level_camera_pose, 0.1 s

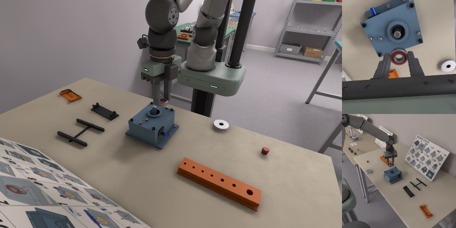R -17 279 463, 0 100 -1, 68 0 73, 33. Base. Camera 421, 2 59 81, 100 -4 0
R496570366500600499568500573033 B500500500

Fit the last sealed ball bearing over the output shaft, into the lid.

R490571371500600500568500573023
